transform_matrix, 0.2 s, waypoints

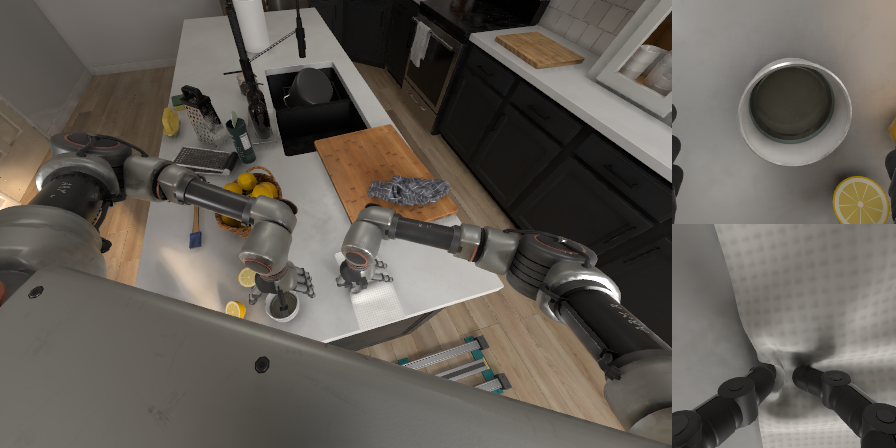R 386 33 21, 0 0 -100, 51 -86 0, 11, tips 0 -15 145, 23 103 129, 0 13 147, -23 103 129. L 283 206 96, -3 5 -100, -51 86 6, 126, tips 0 76 145, 23 -74 146, 0 -74 147, -23 -75 147. Base. Head 15 56. Camera 119 18 723, 54 14 -83, 26 -97 0
right matrix: 0.862 0.506 -0.001 0.386 0.506 -0.862 0.002 0.033 0.000 -0.002 -1.000 0.021; gripper: 0.011; thumb: 0.000 -0.015 0.145; index: 0.023 0.103 0.129; middle: 0.000 0.013 0.147; ring: -0.023 0.103 0.129
left matrix: -0.860 -0.510 -0.029 0.283 -0.511 0.858 0.049 0.206 0.000 0.057 -0.998 0.096; gripper: 0.126; thumb: 0.000 0.076 0.145; index: 0.023 -0.074 0.146; middle: 0.000 -0.074 0.147; ring: -0.023 -0.075 0.147
base: 0.000 0.000 0.000
head: 0.260 0.979

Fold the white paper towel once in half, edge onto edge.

right matrix: 0.863 0.506 0.000 0.386 0.506 -0.863 0.002 0.032 0.001 -0.002 -1.000 0.021; gripper: 0.002; thumb: 0.000 -0.010 0.145; middle: 0.000 0.008 0.147
